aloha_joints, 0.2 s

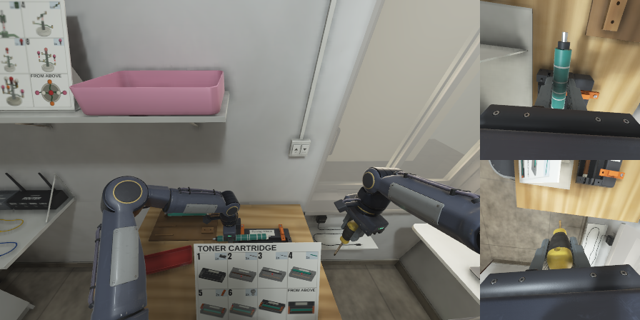R joints 37 5 24 105 -24 66 -107, 373 -359 303, 0 0 -100, 98 22 0, 32. L joints 6 61 38 96 -65 61 -22, 468 39 111, 0 0 -100, 100 4 0, 23. Torso joints 591. Base. Camera 61 -1 821, 81 0 -59, 0 -100 0
[0.109, 1.061, 0.669, 1.671, -1.126, 1.062, -0.378, 0.21, 0.647, 0.095, 0.411, 1.840, -0.413, 1.157, -1.873, 0.29, 0.591, 0.000, 0.000, 0.000]

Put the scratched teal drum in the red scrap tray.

[0.231, 0.989, 0.651, 1.729, -1.122, 1.021, -0.456, 0.16, 0.647, 0.094, 0.411, 1.840, -0.413, 1.158, -1.872, 0.00, 0.591, 0.000, 0.000, 0.000]
